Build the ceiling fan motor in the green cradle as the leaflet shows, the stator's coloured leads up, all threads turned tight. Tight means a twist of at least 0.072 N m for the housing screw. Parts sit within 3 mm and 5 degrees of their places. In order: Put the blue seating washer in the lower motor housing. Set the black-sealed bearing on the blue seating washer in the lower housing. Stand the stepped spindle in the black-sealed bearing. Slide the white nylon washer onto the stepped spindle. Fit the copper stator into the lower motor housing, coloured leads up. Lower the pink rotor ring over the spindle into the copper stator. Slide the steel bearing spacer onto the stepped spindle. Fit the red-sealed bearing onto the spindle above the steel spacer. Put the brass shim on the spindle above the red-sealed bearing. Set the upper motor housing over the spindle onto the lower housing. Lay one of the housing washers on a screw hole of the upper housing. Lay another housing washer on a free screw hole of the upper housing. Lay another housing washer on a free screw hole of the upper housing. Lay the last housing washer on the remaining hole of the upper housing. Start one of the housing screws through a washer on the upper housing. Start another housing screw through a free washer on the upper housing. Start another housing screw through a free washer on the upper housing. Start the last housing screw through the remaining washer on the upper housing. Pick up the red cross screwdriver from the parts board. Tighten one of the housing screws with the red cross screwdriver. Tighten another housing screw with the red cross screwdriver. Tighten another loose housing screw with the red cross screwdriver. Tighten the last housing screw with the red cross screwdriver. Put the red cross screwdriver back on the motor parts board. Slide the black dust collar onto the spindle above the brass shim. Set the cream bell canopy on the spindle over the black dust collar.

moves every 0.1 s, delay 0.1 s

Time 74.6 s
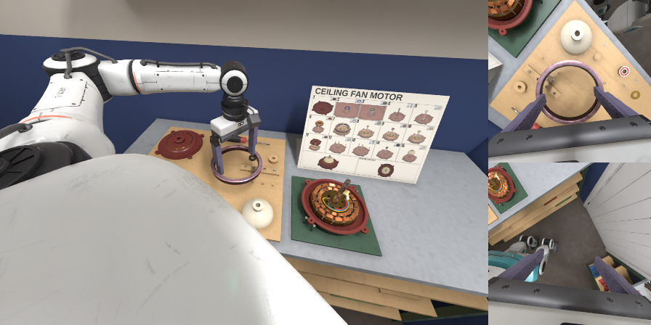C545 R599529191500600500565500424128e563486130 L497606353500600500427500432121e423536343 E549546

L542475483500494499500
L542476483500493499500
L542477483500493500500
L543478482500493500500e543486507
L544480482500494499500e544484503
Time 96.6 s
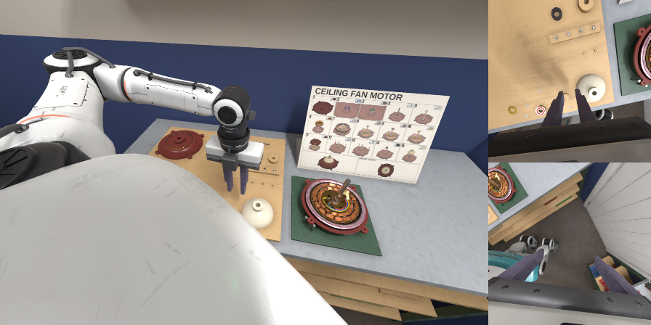C545 R599529191500600500565500424128e563486130 L489614329500600500596500473029e415538338 E549546

L474515502
L486508501
L496503500
hold
hold
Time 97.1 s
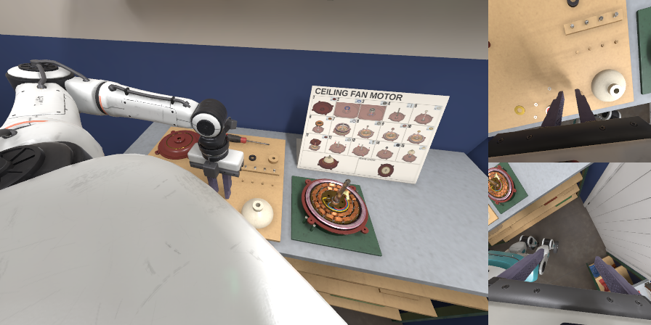C545 R599529191500600500565500424128e563486130 L482619329500600500596500473029e408539333 E549546

B498500501
B490500508
B477500519
B466499527
L498499499 B464499528
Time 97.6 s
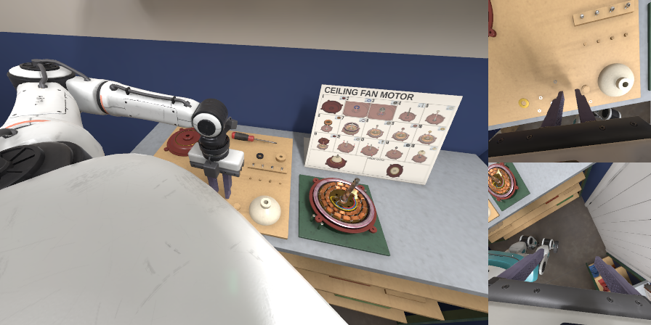C546 R599529191500600500565500424128e563486130 L482619329500600500596500473029e408539333 E549546

B474500520
hold
hold
hold
hold
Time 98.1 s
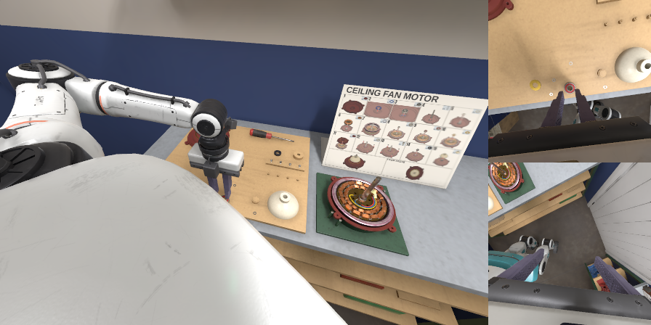C546 R599529191500600500565500424128e562486130 L482619329500600500596500473029e407539333 E549546

hold
hold
hold
hold
L500501500500506500503
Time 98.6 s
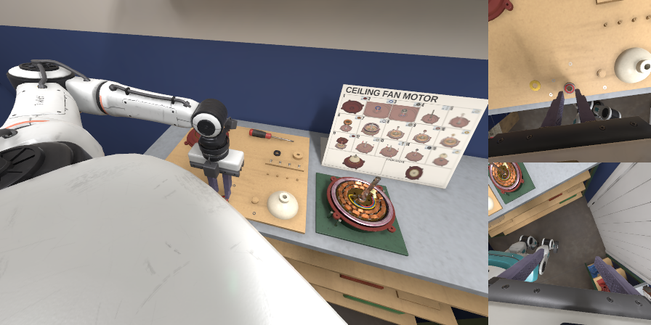C545 R599529191500600500565500424128e563486130 L482619330500600500596500473029e408539334 E549546

L500502500500512500506
L500503500500515500500
L500504500500517500510
L501504500500517500500
L501503500500517500503
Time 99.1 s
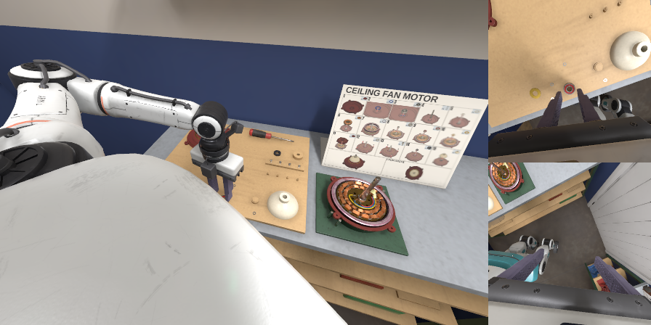C545 R599529191500600500565500424128e563486130 L482620330500600500585500447039e408539334 E549546

L500503500500517500500
L500503500500517500500
L500503501500515500500
L500503501500513500500
hold
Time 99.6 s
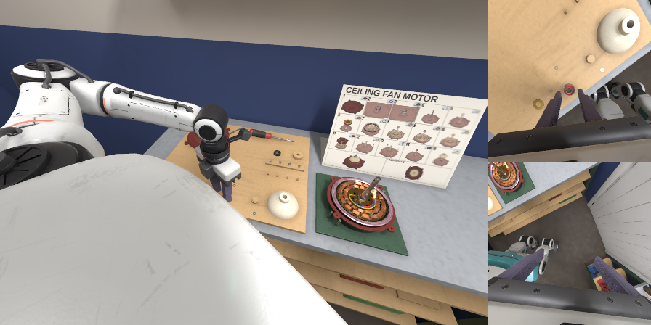C545 R599529191500600500565500424128e563486130 L482622330500600500565500424042e409539334 E549546

L500500499500502500503
hold
L500500500
hold
hold
hold
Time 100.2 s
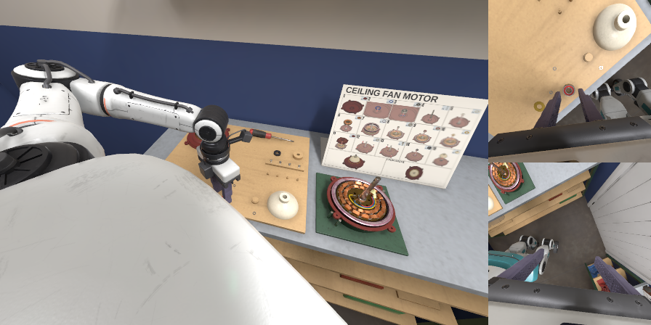C545 R599529191500600500565500424128e563486130 L482622330500600500563500423045e409539334 E549546

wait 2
L501509501
L501518502
L500517502
L500511501
L500505500
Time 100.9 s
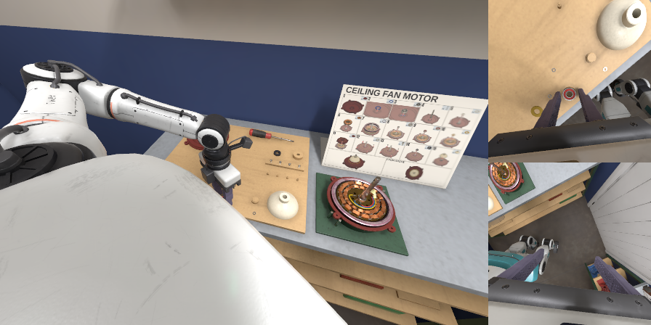C545 R599529191500600500565500424128e563486130 L482629330500600500563500423045e411540336 E549546

hold
L500500500
L500500500500500499460
L500500500500500499460
L500500500500500500460
hold
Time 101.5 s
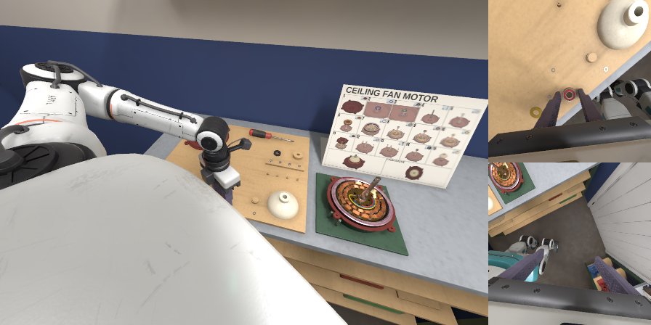C545 R599529191500600500565500424128e563486130 L482629330501600500563500423045e410540335 E549546

hold
L500500500500500500490
L500500500500500500490
L500500500500500500490
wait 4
L503491500
L509481500
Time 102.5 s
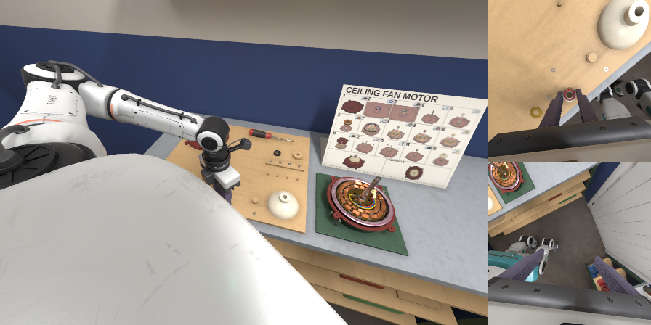C545 R599529191500600500565500424128e563486130 L483628330500600500563500423034e410540335 E549546

L522476499
L535474498
Re500500500 L542473498e543489523
L544472499
L545473499
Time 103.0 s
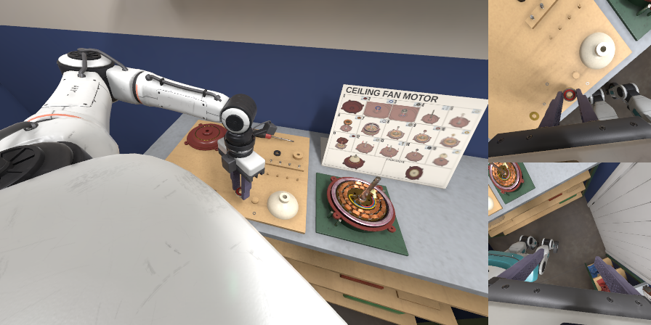C545 R599529191500600500565500424128e563486130 L501613330500600500563500423034e429535345 E549546

L546476497
L548478498
L549480498
L550482498e550486501
L551484498
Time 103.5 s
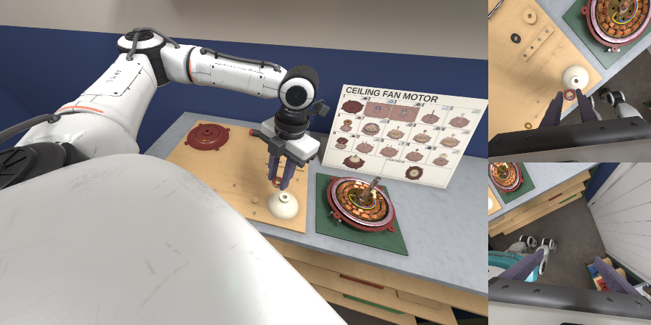C545 R599529191500600500565500424128e563486130 L528601329499600500563500423034e457528349 E549546

L551485498
L551487498
L551487498
L550487498
L551488498
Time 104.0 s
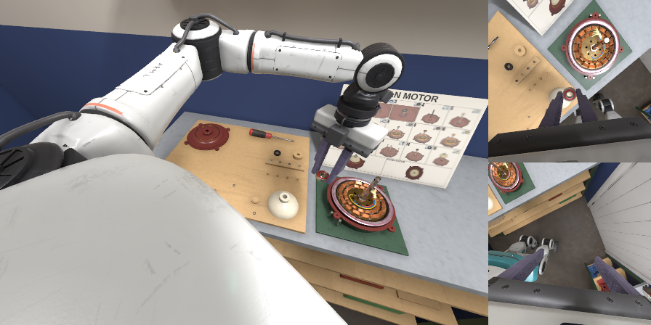C545 R599528191500600500565500424128e562486130 L557593327499600499563500423034e484525344 E549546

L551490499
L552493499e546497472
L551496499
L543499499
L532503500
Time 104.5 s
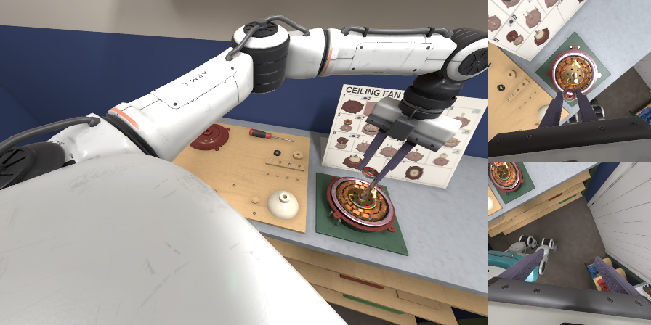C545 R599529191500600500565500424128e562486131 L584590326499600499563500423034e509525327 E549546

L517503501
hold
hold
hold
L500500501
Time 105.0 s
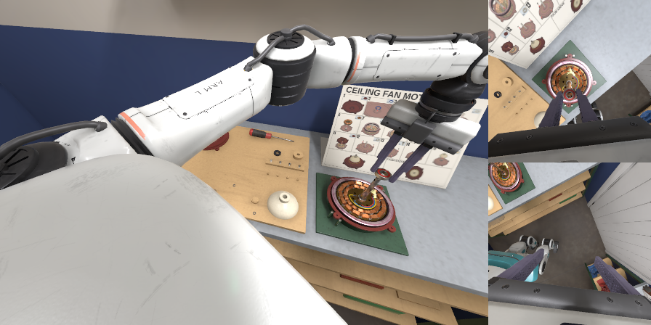C545 R599529191500600500565500424128e563486130 L588590326500600500563500423034e513526324 E549546

hold
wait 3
L501506501
L501512502
L501515501
L500518500
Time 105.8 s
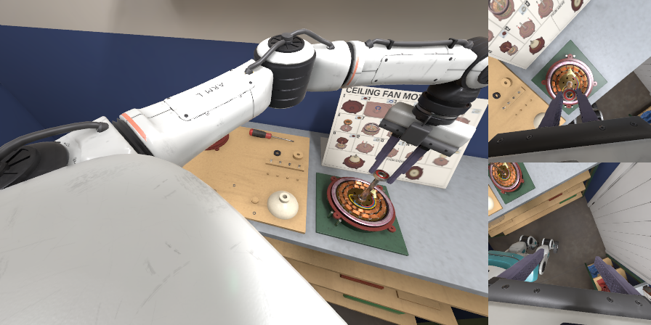C545 R599529191500600500565500424128e563486130 L589594327500600500563500423034e513529324 E549546

L500526500
L500531500
L500529501e502510500
L500523500e501509500
L500514500e502507500
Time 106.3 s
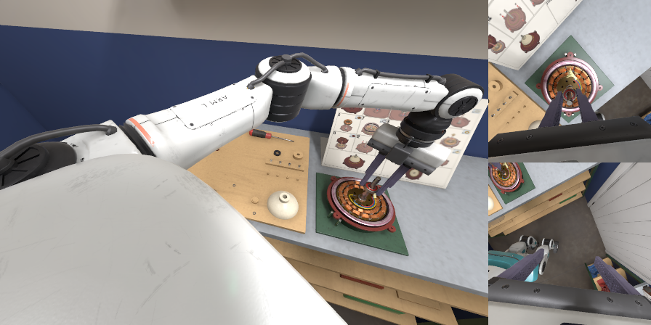C545 R599529191500600500565500424128e563486130 L588608327500600500563500423034e514536324 E549546

L500509500
hold
hold
hold
L501506501
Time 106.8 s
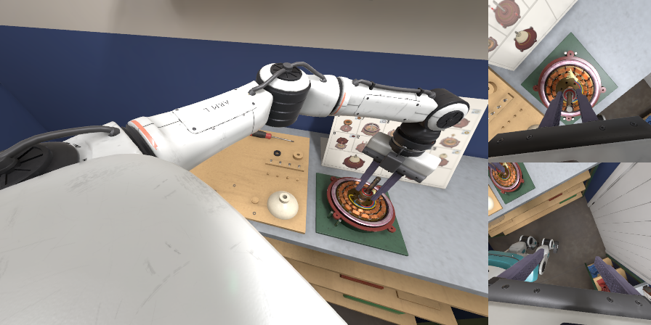C545 R599529191500600500565500424128e563486130 L588612326500600500563500423034e514537324 E549546

L501512501
L500513500
L500509500501500500510
L501505500501500500507
L501501500500500500500
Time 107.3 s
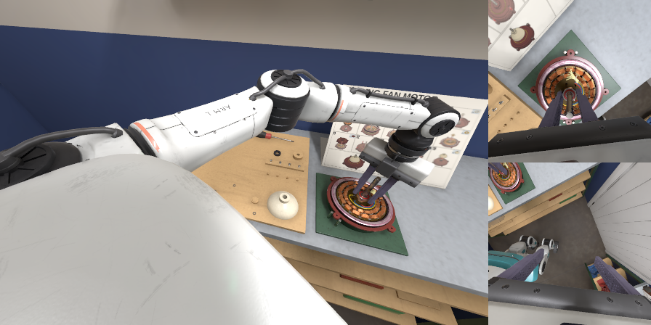C545 R599529191500600500565500424128e563486130 L588617327500600500563500423034e514540324 E549546

hold
L500501500
hold
L500497500
L500484500
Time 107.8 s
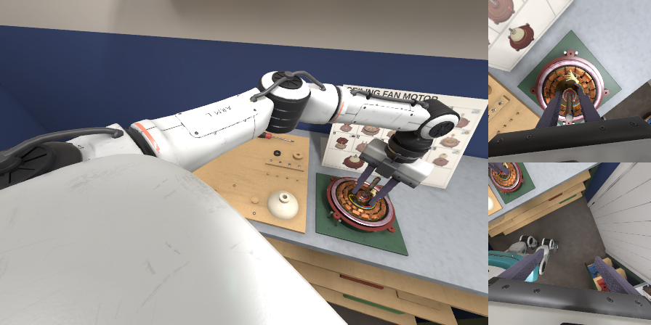C545 R599529191500600500565500424128e563486130 L588617327500600500563500423041e514540324 E549546

L500469500
L500457500
L497451501
L485455502e485474512
L471464503e471476523
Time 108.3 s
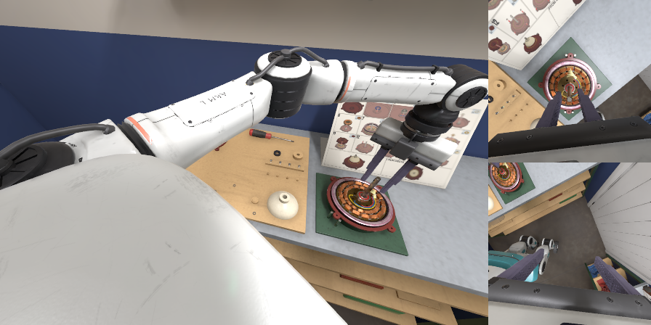C545 R599529191500600500565500424128e563486130 L587596327500600500563500423041e511528327 E549546

L458478506e459484531
L449491507e452491533
L446501507e449496530
L445507506
L446510506
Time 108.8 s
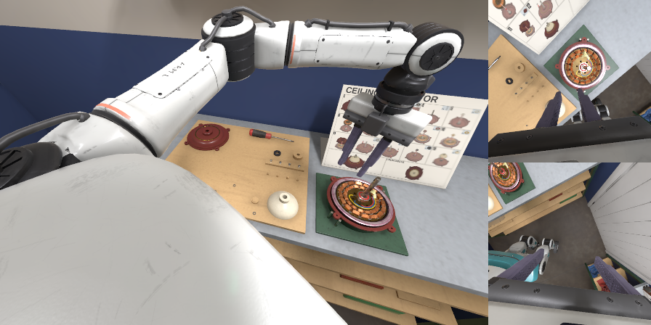C545 R599529191500600500565500424128e563486130 L562589330501600501563500423041e485523343 E549546

L446513507
L446514507
L446514507499500501503
L446513507e449506504
L446514506
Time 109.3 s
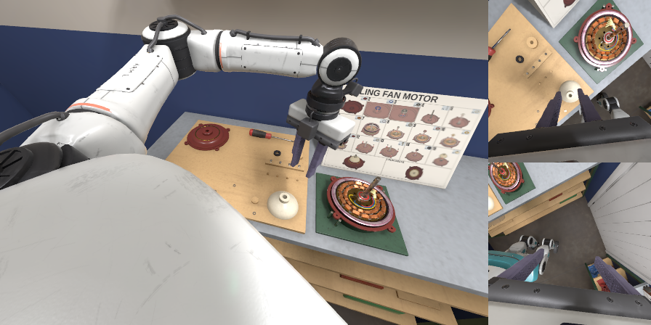C545 R599529191500600500565500424128e563486130 L532595334501600500563500423041e455527349 E549546

L447514506
L447515507
L447516507
L448517506
L449519506
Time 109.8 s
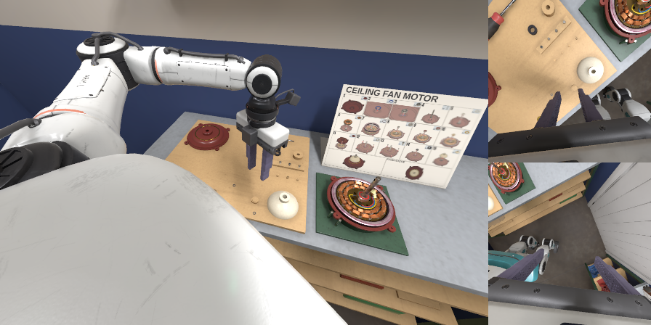C545 R599529191500600500565500424128e563486130 L503603337501600500563499423044e425534343 E549546

L450521506
L451523506
L452524506
L452525506
L454524506e467506464
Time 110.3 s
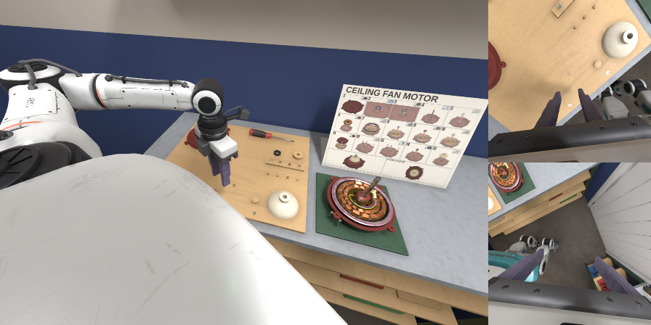C545 R599529191500600500565500424128e563486130 L475616341501600500563499423044e400540326 E549546

L461521505e474504469
L470516504e484504477
L483509503e492502488
hold
hold
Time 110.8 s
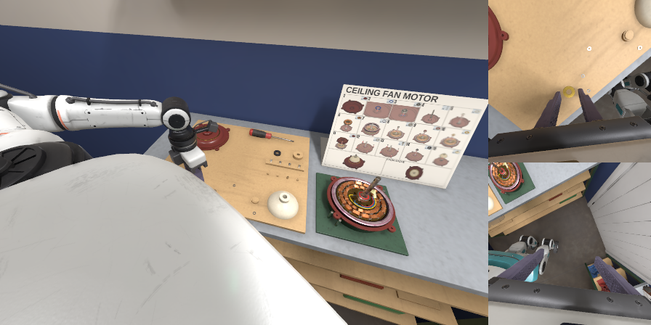C545 R599529191500600500565500424128e563486130 L459624343501600500563499423044e391542315 E549546

hold
hold
hold
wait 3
L499508499
L498516499
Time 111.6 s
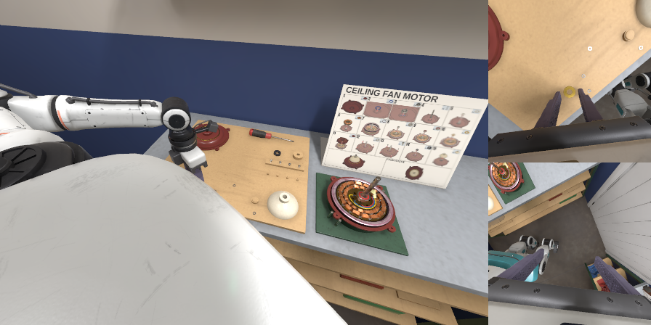C545 R599529191500600500565500424128e563486130 L459625343500600500563500423044e391541316 E549546

L499515500
L500510500
hold
hold
L500502500500500500494
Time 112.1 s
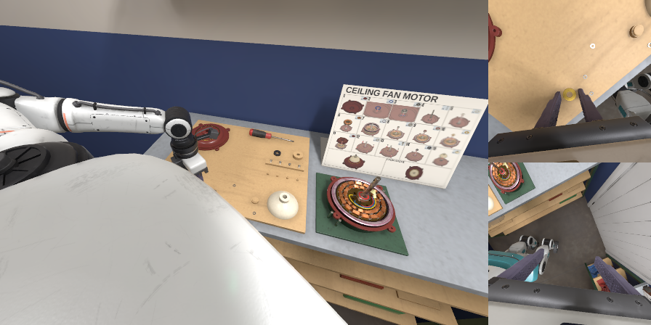C545 R599529191500600500565500424128e563486131 L459630343500600500563500423044e392541317 E549546

hold
hold
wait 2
L499502500500500500494
hold
L500502500500500500494
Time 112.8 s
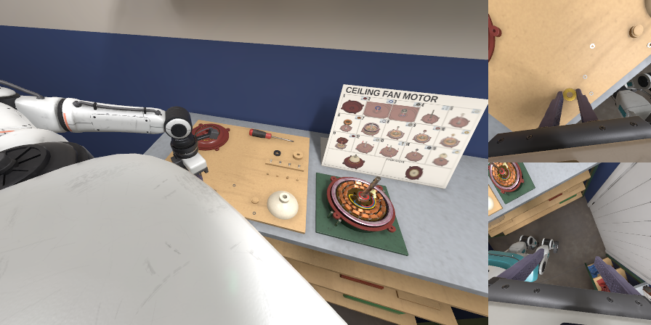C545 R599529191500600500565500424128e563486130 L459630343500600500563500423034e392541317 E549546

hold
hold
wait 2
L503493500
L508483499
L522478497
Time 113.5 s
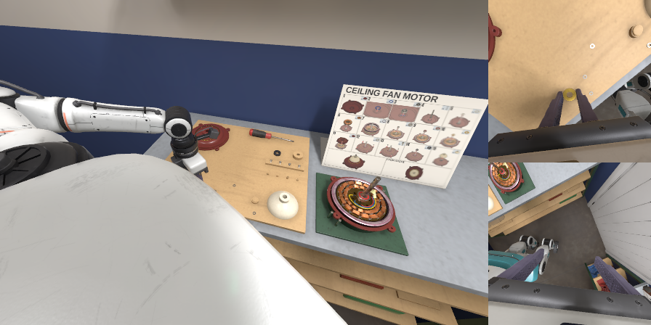C545 R599529191500600500565500424128e563486130 L460628343500600500563500423033e392541317 E549546

L537477495
L544477495
L546476494500500500500
L547476494
L547478494
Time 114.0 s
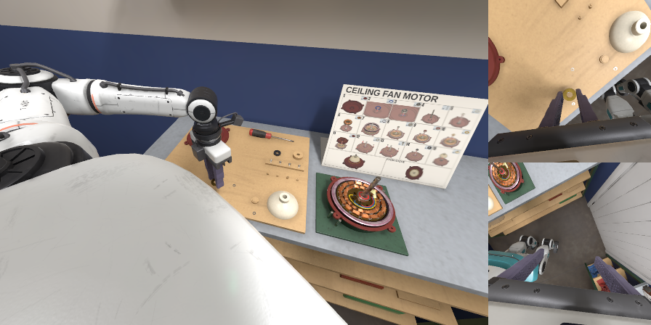C545 R599529191500600500565500424128e563486130 L482615340500600500563500423033e410538335 E549546

L548480494
L549481494e550486524
L550483493e551484520
L550484494e550486515
L550486494e552487510
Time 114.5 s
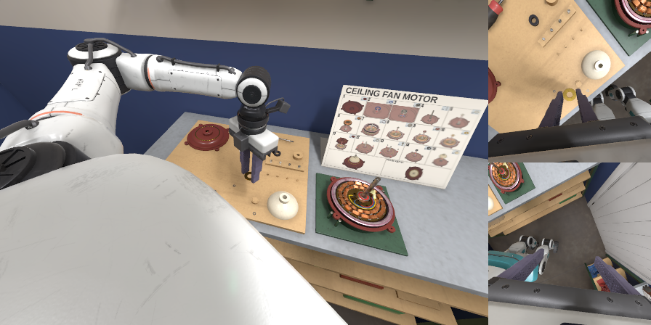C545 R599529191500600500565500424128e563487130 L509605337499600500563501423033e438532348 E549546

L551488494
L551489494
L551489493
L551489493
L551489494
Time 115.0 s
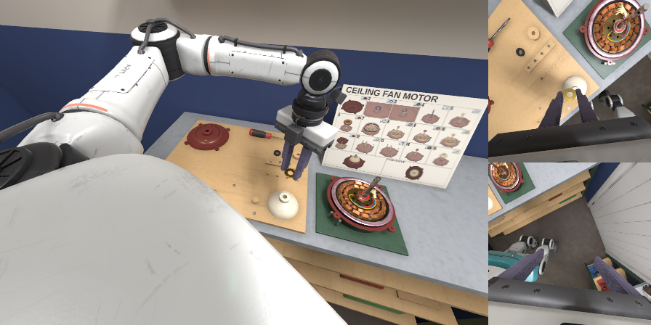C545 R599529191500600500565500424128e563486130 L537597333499600500563500423033e467526348 E549546

L551489494
L551490494e547493484
L551491494
L551492494
L551496494
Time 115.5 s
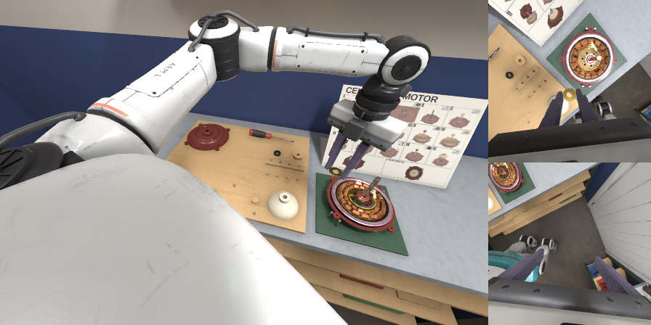C545 R599529191500600500565500424128e563486130 L566592329499600499563500423033e495524338 E549546

L550499495
L543502496
L532504498
L517503500
hold
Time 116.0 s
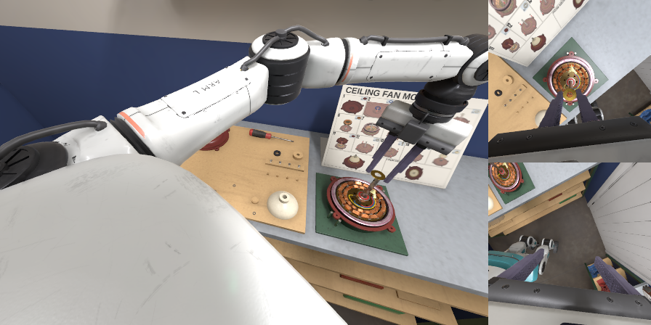C545 R599529191500600500565500424128e562486130 L588592326499600499563500423033e514527323 E549546

hold
hold
hold
hold
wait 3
L500506500
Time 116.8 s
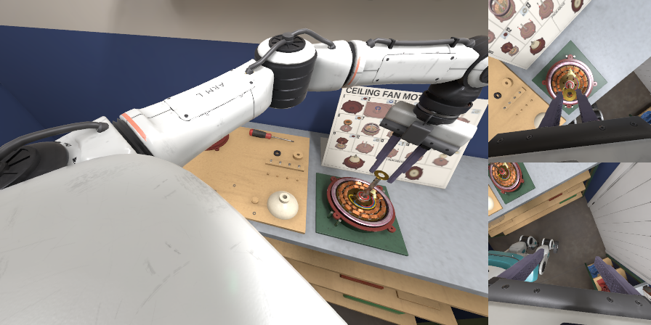C545 R599529191500600500565500424128e563486130 L589592327500600500563500423033e514527323 E549546

L500512500
L500516500
L500519500
L500526500e501509501
L500531500
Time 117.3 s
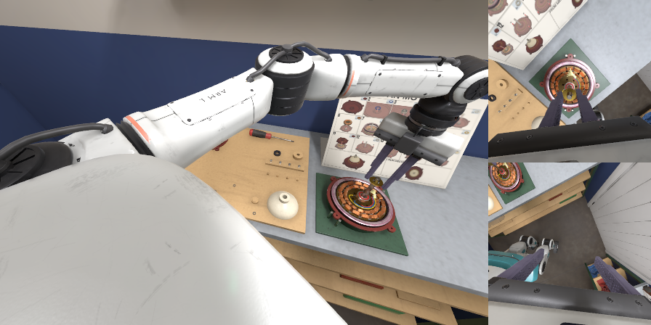C545 R599529191500600500565500424128e563486130 L589602327500600500563500423033e514532324 E549546

L500528500
L500522500
L500514500
L500508500
L500503500
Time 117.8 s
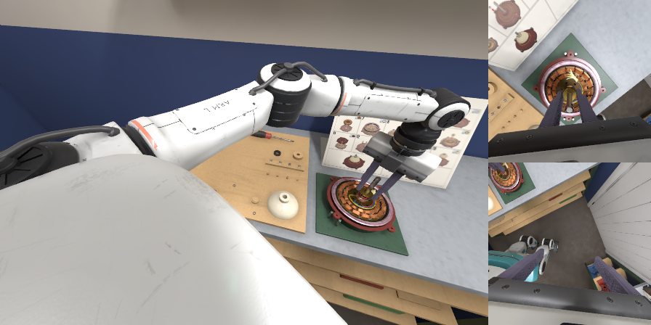C545 R599529191500600500565500424128e563486130 L589613327500600500563500423033e514537324 E549546

L500501500
hold
hold
L500505500
L500509500500500500510
L500507500500500500508
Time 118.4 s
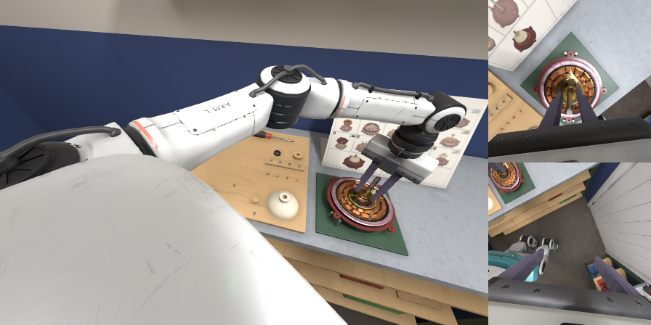C545 R599529191500600500565500424128e563486130 L589615327500600500563500423033e514538324 E549546

hold
hold
hold
hold
L500497500
L500484500
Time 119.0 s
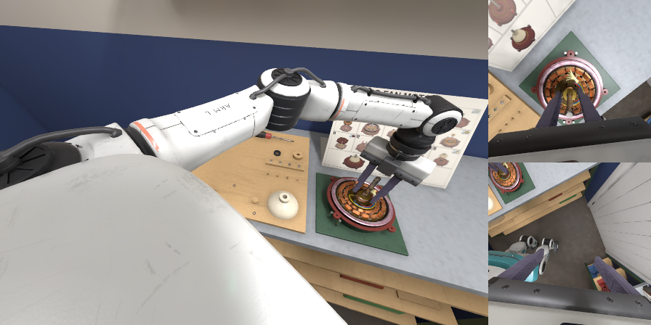C545 R599529191500600500565500424128e563486130 L588615327500600500563500423041e514539324 E549546

L500469500
L500457500
L498452502e498473499
L485458510
L471469520500500500503
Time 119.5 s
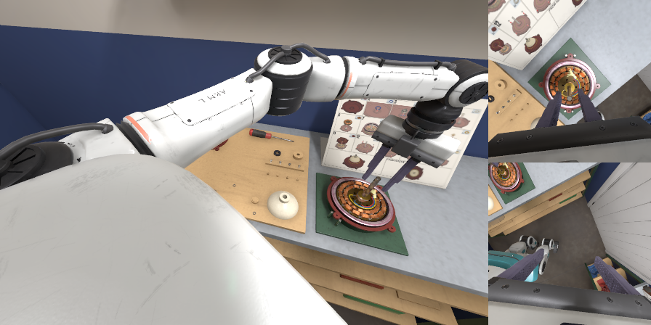C545 R599529191500600500565500424128e562486131 L587595328500600500563500423041e510527326 E549546

L461481527
L457490529499500501505
L456497530e457497526
L456502531e456499523
L455506531e456503520
